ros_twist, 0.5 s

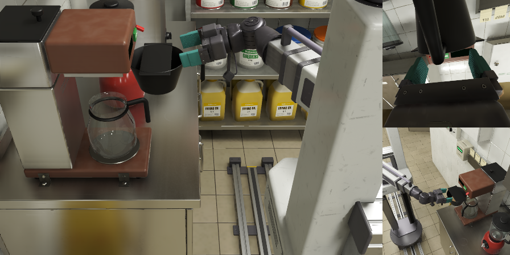R 500 382 390, 2 96 -27, -100 1 -1, 89. Camera -486 386 930, 77 -1 -63, -2 -100 0

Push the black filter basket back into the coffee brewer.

twist: {linear: {x: -0.001, y: -0.064, z: -0.057}, angular: {x: -0.34, y: 0.02, z: 0.00}}
gripper: {position: 0.049}
